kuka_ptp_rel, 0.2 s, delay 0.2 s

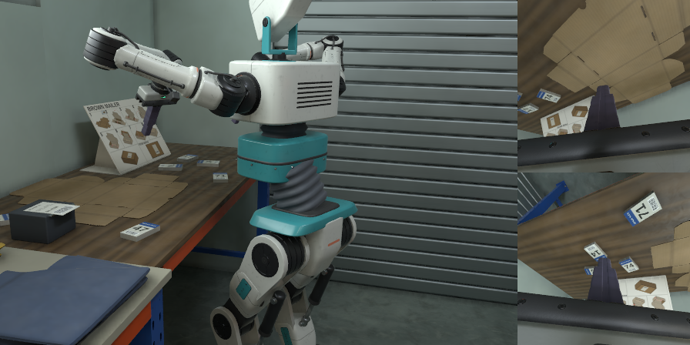R joints 134 52 -122 131 -98 69 -102, 455 -209 224, 50 0 -87, 0 100 0, 0. L joints 127 55 -115 132 -100 74 -102, 453 211 224, 50 0 -86, -1 100 0, 0. Torso joints 330. Base. Camera -832 1088 483, 64 -72 -25, -74 -67 3

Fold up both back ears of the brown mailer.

R: PTP_REL {A1 -0.02, A2 0.09, A3 -0.04, A4 -0.02, A5 -0.03, A6 -0.04, A7 -0.09}
L: PTP_REL {A1 -0.02, A2 -0.12, A3 0.02, A4 -0.05, A5 0.02, A6 0.01, A7 0.05}
SET_base({forward 15.1, left 0.8, turn_left 6.24})
